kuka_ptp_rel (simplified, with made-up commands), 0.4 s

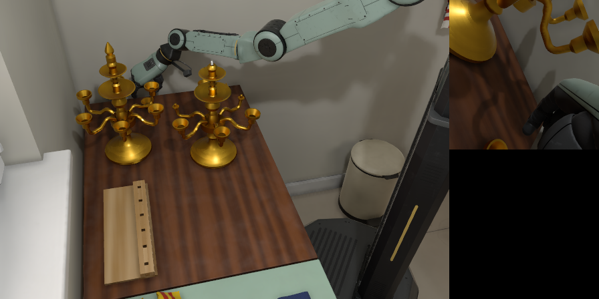R joints 2 46 36 28 -46 -78, 865 36 76, 34 -23 -91, 57 82 1, 41, tips 20 14 149, 20 97 150, 8 52 90, -13 49 79. Torso joints 696. Base. Camera 12 1094 1009, 33 -66 -68, -89 -45 0

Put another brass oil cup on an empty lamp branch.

PTP_REL {A1 0.01, A2 -0.13, A3 0.52, A4 -0.15, A5 -0.34, A6 0.22}
GRIP(40.9)
SET_torso({t1 -19.1})
